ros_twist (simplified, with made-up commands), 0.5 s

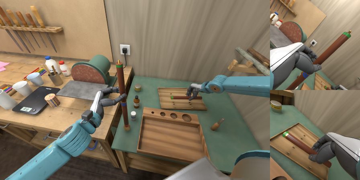R 435 -551 101, 1 14 -99, 91 -41 -5, 16, tips 15 30 124, 21 61 126, 4 62 125. L 434 -97 316, 14 -99 -9, -99 -14 0, 18, tips 16 -29 124, 21 -62 125, 4 -62 125. Base. Head -22 44. Camera 122 -31 635, 67 -27 -69, -38 -93 0

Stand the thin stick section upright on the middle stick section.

right_twist: {linear: {x: 0.001, y: 0.001, z: 0.088}, angular: {x: 0.00, y: 0.00, z: 0.00}}
right_gripper: {position: 0.001}
right_thumb: {thumb_x: 0.000, thumb_y: 0.000, thumb_z: 0.000}
right_index: {index_x: 0.000, index_y: 0.000, index_z: 0.000}
right_middle: {middle_x: 0.000, middle_y: 0.000, middle_z: 0.000}
left_twist: {linear: {x: 0.000, y: 0.000, z: 0.000}, angular: {x: 0.00, y: 0.00, z: 0.00}}
left_gripper: {position: 0.003}
left_thumb: {thumb_x: 0.000, thumb_y: 0.000, thumb_z: 0.000}
left_index: {index_x: 0.000, index_y: 0.000, index_z: 0.000}
left_middle: {middle_x: 0.000, middle_y: 0.000, middle_z: 0.000}
cmd_vel: {linear: {x: 0.000, y: 0.000}, angular: {z: 0.000}}
head: {pan: 0.00, tilt: 0.00}
